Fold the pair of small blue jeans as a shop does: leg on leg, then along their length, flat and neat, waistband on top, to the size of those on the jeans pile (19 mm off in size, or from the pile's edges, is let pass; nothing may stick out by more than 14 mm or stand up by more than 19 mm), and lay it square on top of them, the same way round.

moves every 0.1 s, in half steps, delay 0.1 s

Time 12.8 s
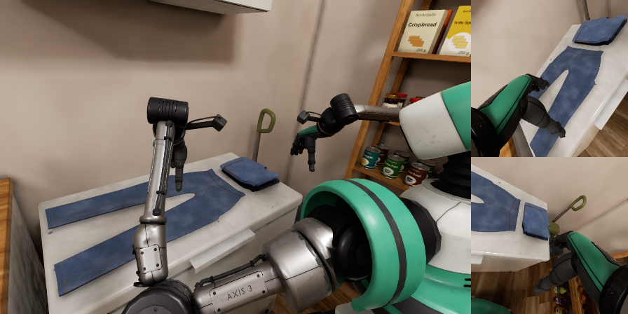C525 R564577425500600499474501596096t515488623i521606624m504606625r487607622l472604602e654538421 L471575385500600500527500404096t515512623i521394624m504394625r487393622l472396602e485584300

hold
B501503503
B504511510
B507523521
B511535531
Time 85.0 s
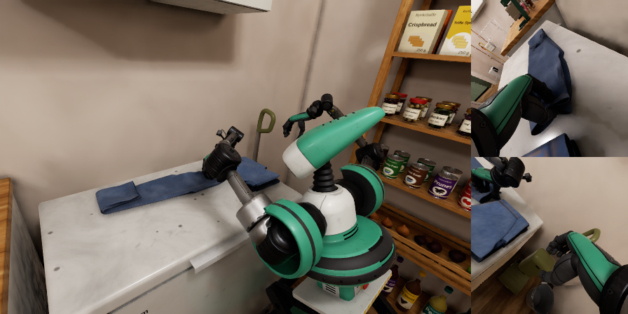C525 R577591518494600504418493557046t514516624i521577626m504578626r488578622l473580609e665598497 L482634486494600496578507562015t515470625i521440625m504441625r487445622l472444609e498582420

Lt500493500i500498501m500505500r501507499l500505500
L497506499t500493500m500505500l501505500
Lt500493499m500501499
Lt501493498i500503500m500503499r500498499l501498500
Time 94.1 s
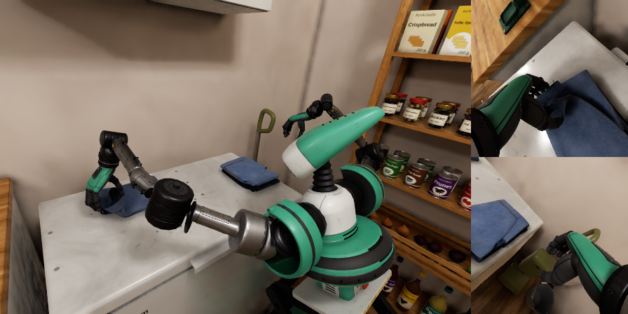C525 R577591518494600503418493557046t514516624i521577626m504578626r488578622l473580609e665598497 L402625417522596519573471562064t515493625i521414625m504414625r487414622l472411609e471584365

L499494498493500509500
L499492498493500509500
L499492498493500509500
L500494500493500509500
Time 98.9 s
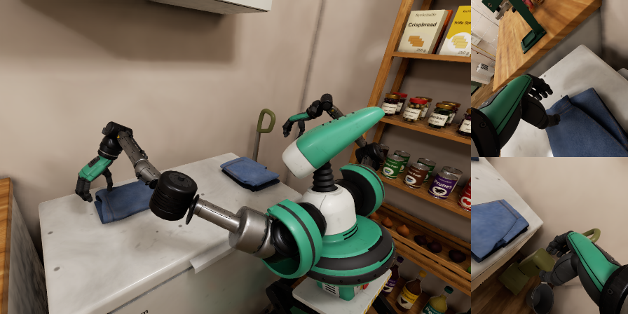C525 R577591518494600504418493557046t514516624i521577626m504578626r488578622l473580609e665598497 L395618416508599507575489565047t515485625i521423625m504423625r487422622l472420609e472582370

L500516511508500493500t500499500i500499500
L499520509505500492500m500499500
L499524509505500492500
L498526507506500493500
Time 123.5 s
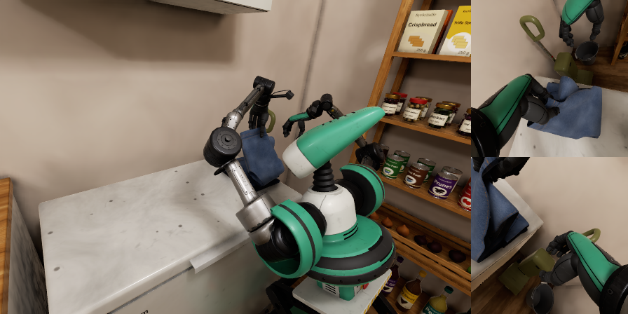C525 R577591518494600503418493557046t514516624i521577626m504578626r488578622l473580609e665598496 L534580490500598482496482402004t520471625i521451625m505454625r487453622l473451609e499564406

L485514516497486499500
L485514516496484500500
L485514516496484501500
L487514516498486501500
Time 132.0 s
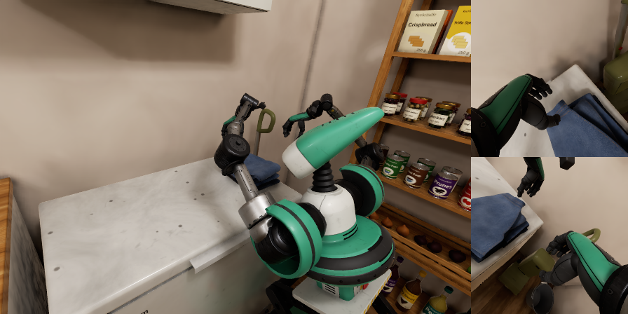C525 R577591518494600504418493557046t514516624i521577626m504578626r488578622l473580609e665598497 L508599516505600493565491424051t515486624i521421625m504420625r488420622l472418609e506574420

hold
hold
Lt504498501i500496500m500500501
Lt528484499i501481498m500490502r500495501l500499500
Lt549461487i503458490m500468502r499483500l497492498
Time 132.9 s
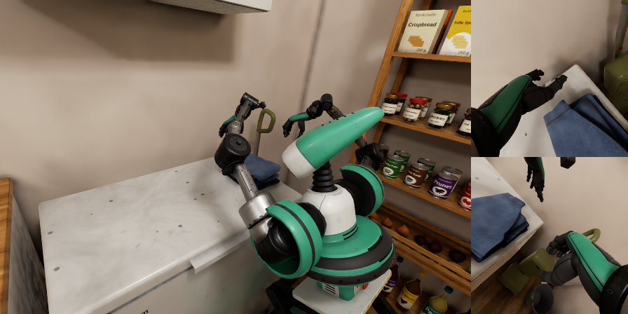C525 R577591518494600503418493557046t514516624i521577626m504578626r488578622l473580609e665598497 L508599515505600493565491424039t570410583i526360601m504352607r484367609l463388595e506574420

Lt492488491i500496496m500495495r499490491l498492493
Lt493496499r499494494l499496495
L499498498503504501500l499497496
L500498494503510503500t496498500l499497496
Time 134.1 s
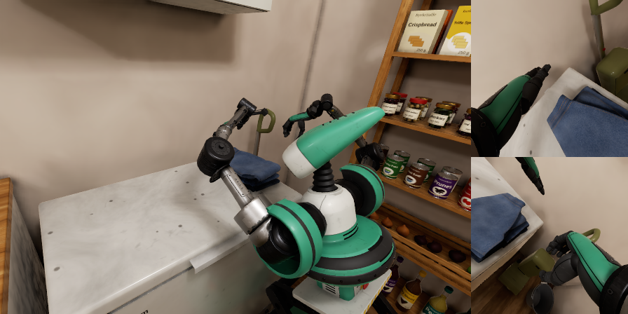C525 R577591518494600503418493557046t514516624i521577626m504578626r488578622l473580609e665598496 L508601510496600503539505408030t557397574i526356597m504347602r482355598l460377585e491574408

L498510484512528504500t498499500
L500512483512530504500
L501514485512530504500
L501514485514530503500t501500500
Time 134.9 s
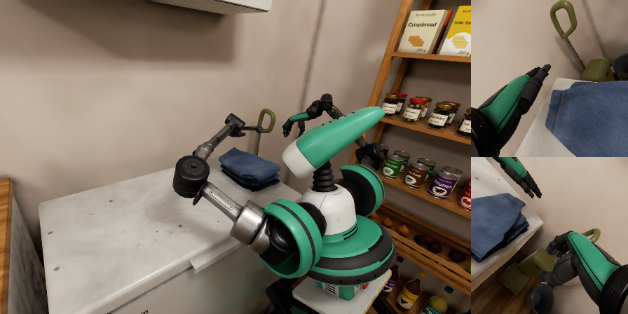C525 R577591518494600504418493557046t514516624i521577626m504578626r488578622l473580609e665598496 L508607505497597525497525403030t558397574i526356597m504347602r482355598l460377585e476584393

L500526489515530499500t498499500e475542473
L498524490514528497500
L498528490514528497500
L501530491514528497500t499500500
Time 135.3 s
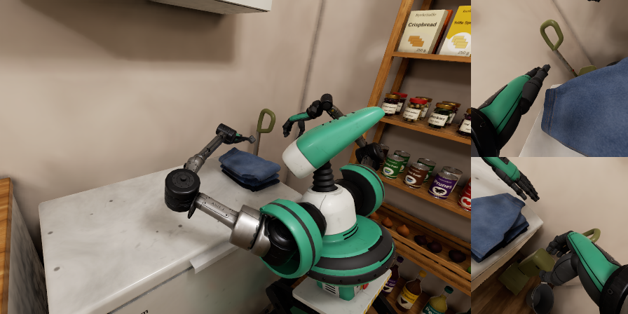C525 R577591518494600503418493557046t514516624i521577626m504578626r488578622l473580609e665598496 L508612503504593535477535409030t556396574i526356597m504347602r482355598l460377585e472593388

L500532494513526495500
L500530494512524493500
L500530494512522493500t501500500
L500528496511520496500
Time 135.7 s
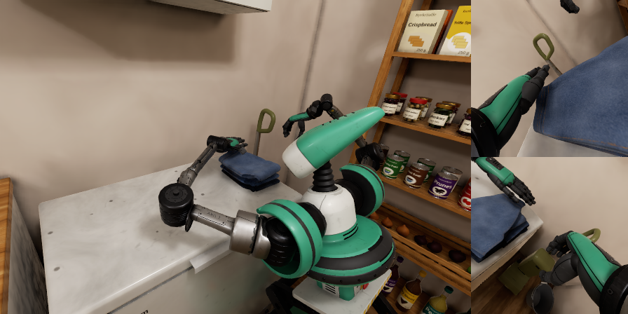C525 R577591518494600503418493557046t514516624i521577626m504578626r488578622l473580609e665598496 L508619502514589542463544418030t555396574i526356597m504347602r482355598l460377585e469603384

L500526496509518496500
L500524496507516495500
L499518498505512496500t501500500
hold
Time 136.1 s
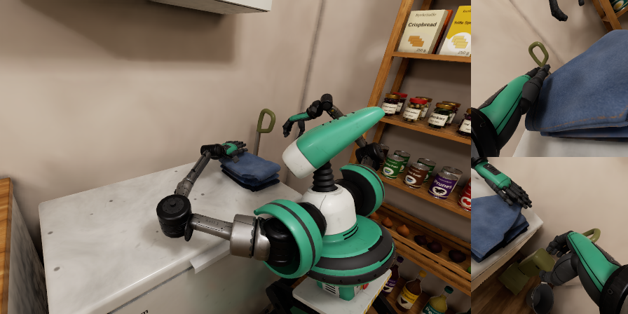C525 R577591518494600503418493557046t514516624i521577626m504578626r488578622l473580609e665598496 L508624502521587545455550426030t556396574i526356597m504347602r482355598l460377585e469611384

L502500499
Lt499500500
hold
hold
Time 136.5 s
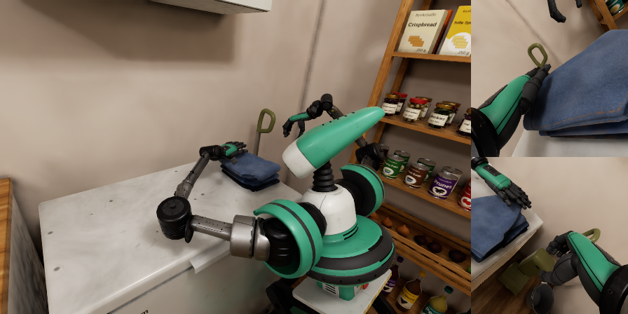C525 R577591518494600504418493557046t514516624i521577626m504578626r488578622l473580609e665598496 L509624502522586545455550426031t558397574i526356597m504347602r482355598l460377585e469612384

L500500500
L500504500t497499500
L500508500t500499500
L502512499t501500500
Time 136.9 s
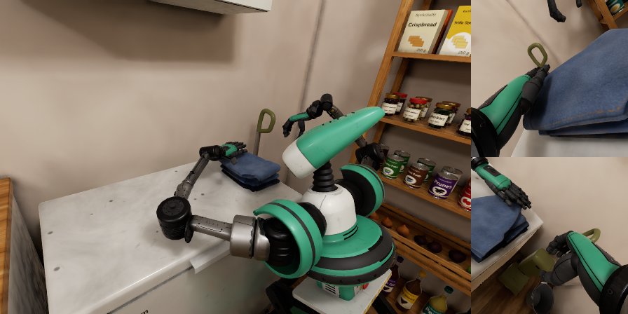C525 R577591518494600503418493557046t514516624i521577626m504578626r488578622l473580609e665598496 L509625502522586545455550426030t555396574i526356597m504347602r482355598l460377585e469612384

L501512497t501500500
L499512498e499500496
L500510500e499500498
L500510500t499500500e499502498
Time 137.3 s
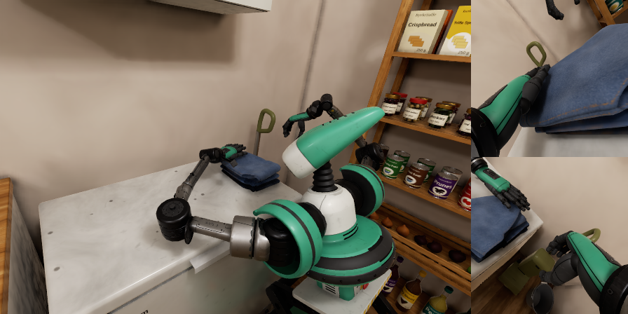C525 R577591518494600503418493557046t514516624i521577626m504578626r488578622l473580609e665598497 L509627502522587545455550426030t556396574i526356597m504347602r482355598l460377585e469613383

L502510499e499504498
L500512500e499506498
L500512500e500506500
L500512500e502506499
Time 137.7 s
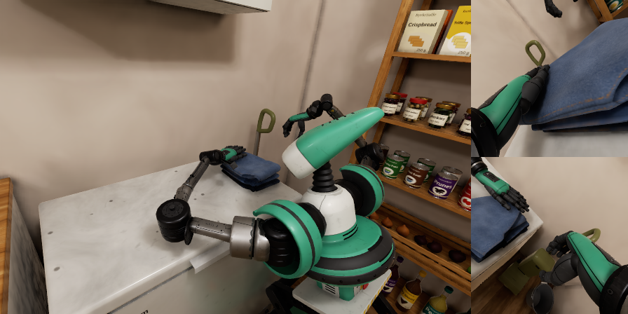C525 R577591518494600503418493557046t514516624i521577626m504578626r488578622l473580609e665598497 L509630502522586545455550426030t555396574i526356597m504347602r482355598l460377585e469614383

L500510500e501504497
L500510500e499504498
L502514499e499506498
L500512500
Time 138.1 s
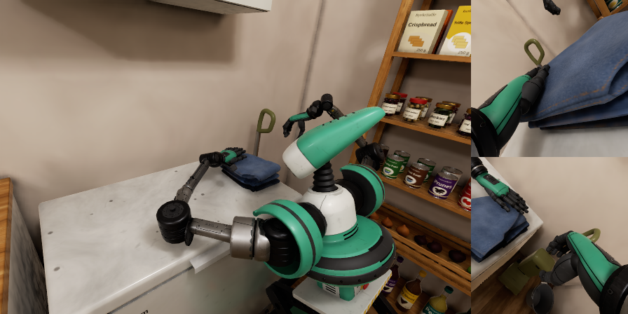C525 R577591518495600503418494557046t514516624i521577626m504578626r488578622l473580609e665598497 L509632502522587545455550426030t555396574i526356597m504347602r482355598l460377585e469615383

L500508500
L499512498i500501500
L502512499
L500514500i501501500
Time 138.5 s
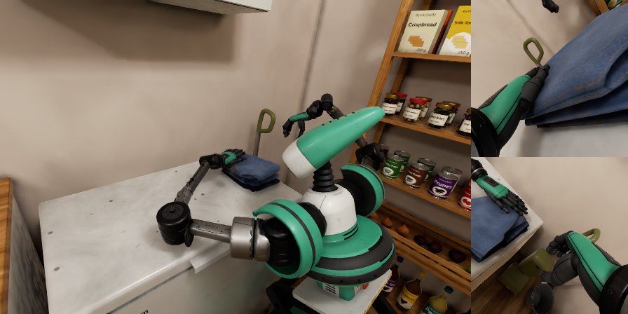C525 R577591518494600504418493557046t514516624i521577626m504578626r488578622l473580609e665598496 L509634502522586545455550426029t555396574i526357597m504347602r482355598l460377585e469616383

L500514500
L499514498i501500501
L501514497
L502516499t501501501m501500500
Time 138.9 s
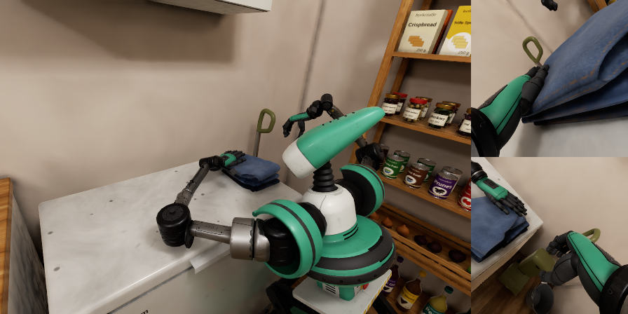C525 R577591518494600504418493557046t514516624i521577626m504578626r488578622l473580609e665598496 L509636502522586546455551426029t554395573i527356596m504346602r482355598l460377585e469617382

L500518500
L500522500t502502502m501501500
L500498500i500502502r501500499
Lt503503503
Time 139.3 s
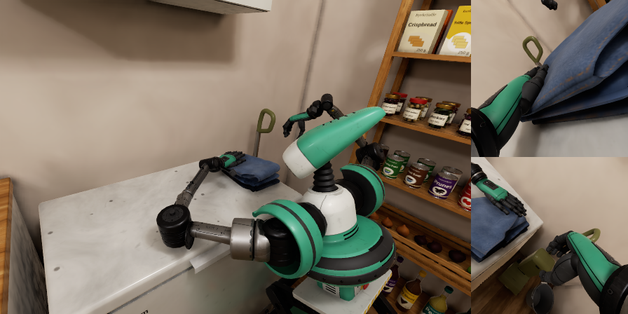C525 R577591518494600504418493557046t514516624i521577626m504578626r488578622l473580609e665598496 L509636502523586545456551426029t554395573i527356596m505347602r482355598l460377585e469617382

L501502502501500502500
Li501502502
Lt502502502m499500500
Li500501501r500500501
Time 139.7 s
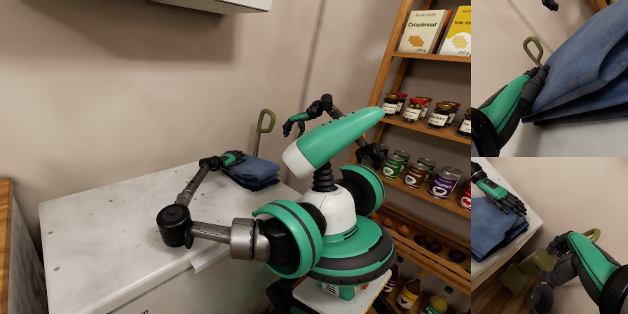C525 R577591518494600504418493557046t514516624i521577626m504578626r488578622l473580609e665598496 L509636502523586546456551426029t555396574i527357598m505347602r483355597l460377585e469617382

L501508497499502503500
L501512497496504501500t501501501
L500516496494504502500t500501501
L500516496493502503500t500500501i500500501
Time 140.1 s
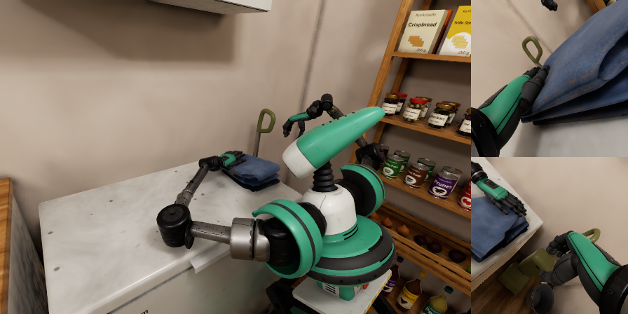C525 R577591518494600504418493557046t514516624i521577626m504578626r488578622l473580609e665598496 L509637502523587544455550426029t554396574i527357597m504347602r483355597l460377585e469618383

L500518496493502503500t499500502
L500520496493502503500t499501502
L499520496493504503500i501501501m501500501r499501500
L499520496491504504500m501500501
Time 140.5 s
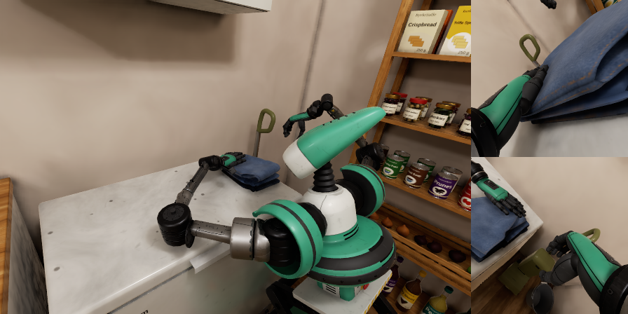C525 R577591518494600504418493557046t514516624i521577626m504578626r488578622l473580609e665598496 L509637501524588540454547424029t552394573i526355595m504346601r482355597l460377585e469617384

Lt501502503
L499522498
Lt500502503i502502501
L499522498i502502501m501502502
Lt500502504i502502501m501502503r501500500
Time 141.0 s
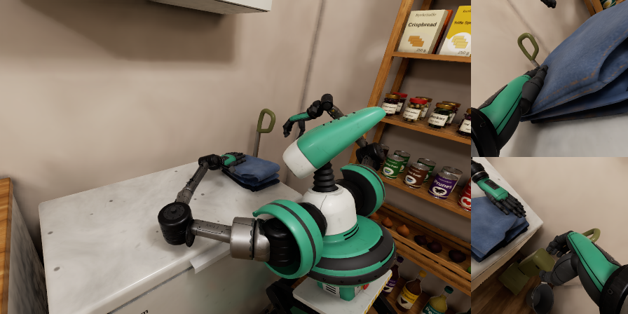C525 R577591518494600504418493557046t514516624i521577626m504578626r488578622l473580609e665598496 L509637500524589538454545424029t551394573i526355595m504346601r482356597l460377585e469617384

L499522498495502504500t499502504i502502501
L499524498i502502500m501502503r501499501
Li503501499
Li503500498r500500501
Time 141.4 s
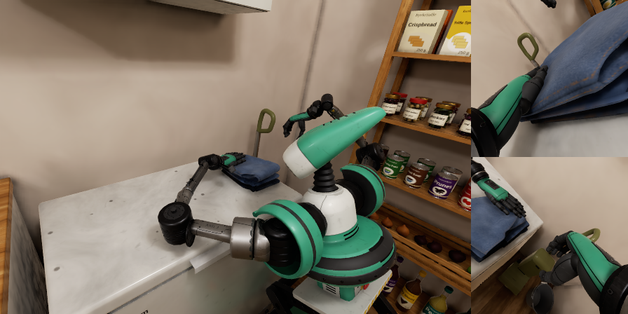C525 R577591518494600504418493557046t514516624i521577626m504578626r488578622l473580609e665598496 L509637500525589538454545424030t551395574i527355595m504345600r483354597l460377585e469617384

L497522499i501501500m501504504
hold
Lt499502504i500502502
L499522498
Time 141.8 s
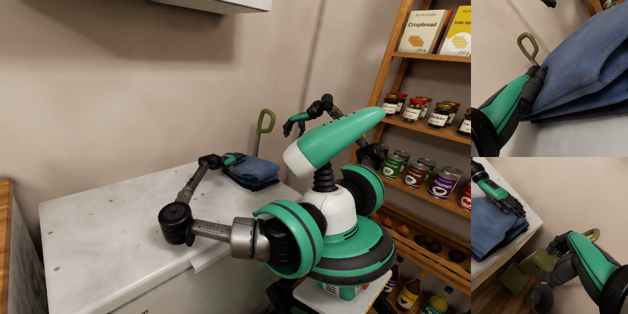C525 R577591518494600504418493557046t514516624i521577626m504578626r488578622l473580609e665598496 L509637500525589537454545423028t551394574i528356594m504346601r482354597l460377585e469617384

Li499501502
Lt499503504i499502503
Li499502504m501503503
L498500501500500500500t500503505i499503505r500501500
L498496501499500503500
L499494498500500506500
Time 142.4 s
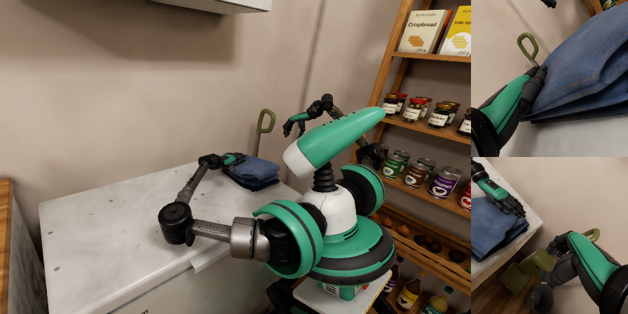C525 R577591518494600504418493557046t514516624i521577626m504578626r488578622l473580609e665598497 L509636500526589538454545423029t551396576i527357597m504348603r482355598l460377585e469617384

L500482496t498500502i499502502
L500468496t499500501m501500500
L505456492501502502500t500500499
L516452486501504502500t502499498i500499499m500498498
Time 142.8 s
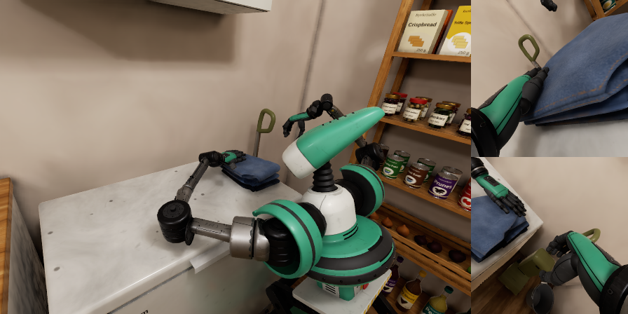C525 R577591518494600504418493557046t514516624i521577626m504578626r488578622l473580609e665598497 L509632500523590538453544423028t550397578i526359600m505349604r482355597l460377585e469614384

L530454476501504502500t504499497i500498497m499498498e496474491
L541460468501506502500t504500498e496474482
L545476462500506500500i500498498e496482482
L547490461499506498500t502500499
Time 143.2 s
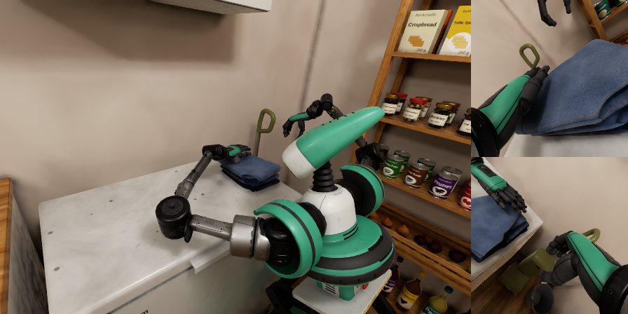C525 R577591518494600504418493557046t514516624i521577626m504578626r488578622l473580609e665598496 L516623494523590537450544426029t554396575i527357597m504347602r482355597l460377585e468609381

L545500462t501500499
L547500461500504500500
L547502461500506500500
L545504462500506500500
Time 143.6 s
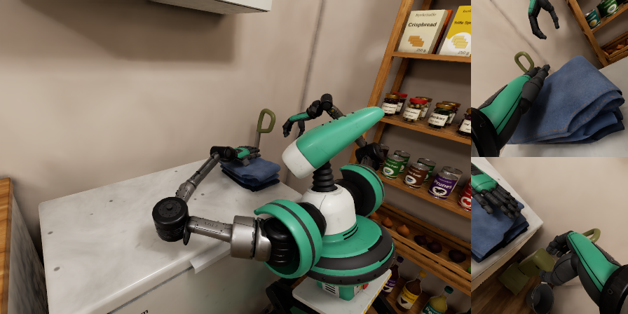C525 R577591518494600503418493557046t514516624i521577626m504578626r488578622l473580609e665598497 L526622486525590537448544427029t555396574i527356596m504347602r482355597l460377585e467608377

L542504463498504501500e498490484
L540504464498504501500e499488485
L537502467500504500500e498494488
L531504474e498498490
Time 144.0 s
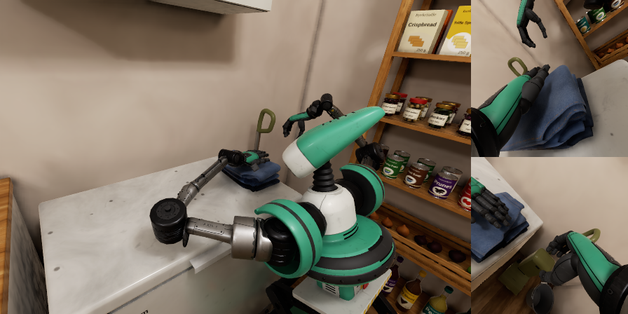C525 R577591518494600504418493557046t514516624i521577626m504578626r488578622l473580609e665598496 L534623479525590535445544429030t555396574i527356596m504347602r482355597l460377585e467607374

L518504485499502498500e500498496
hold
hold
hold
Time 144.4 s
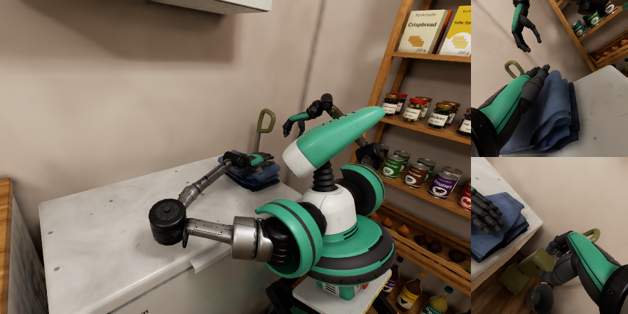C525 R577591518494600504418493557046t514516624i521577626m504578626r488578622l473580609e665598496 L538624476526590535445544429030t555396574i527356596m504347602r482355597l460377585e467606373

L505500496500502500500
L512502491500504500500
L515504490500504500500
L514508491499504498500
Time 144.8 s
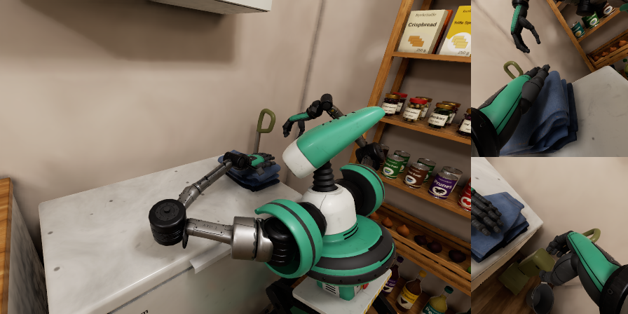C525 R577591518494600504418493557046t514516624i521577626m504578626r488578622l473580609e665598496 L539624475527590535444544430030t555396574i527356596m504347602r482355597l460377585e467607373

L511512494499504498500
L509514495500504500500
L507516495
L504516499500502500500
